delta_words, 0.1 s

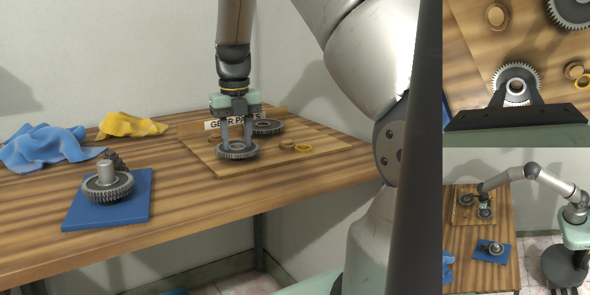R 21 310 844, 0 100 0, 97 0 24, 43. Base. Camera 357, -2 35 93, 100 5 0

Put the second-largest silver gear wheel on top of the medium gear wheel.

R left 10 up 29 near 7 ccw 2 close 15 B500500500
